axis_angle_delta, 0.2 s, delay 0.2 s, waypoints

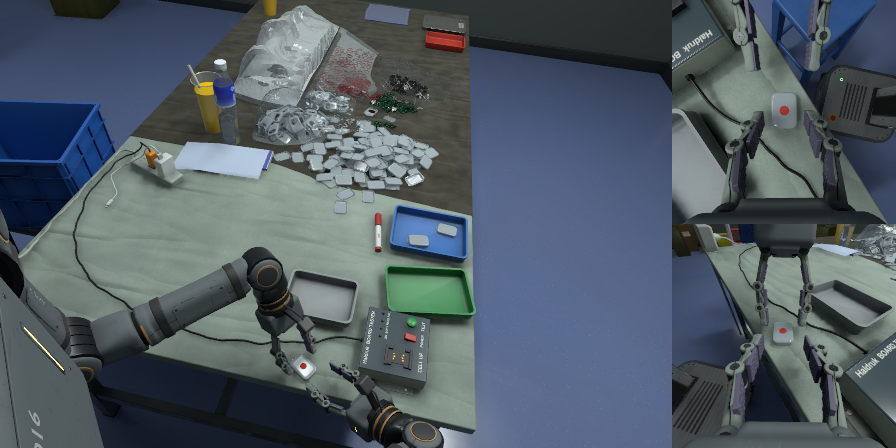R 448 64 47, -20 90 -38, 98 22 0, 54. L 429 141 34, 10 -41 -91, -97 -23 0, 54. Camera 233 -213 865, 41 55 -73, 84 -55 6

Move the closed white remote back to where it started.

right position: 0.4 -2.3 2.1; rotation: 0.43 0.66 -0.62 0.5
left position: 0.0 -0.1 -1.0; rotation: 0.44 -0.55 0.71 0.3
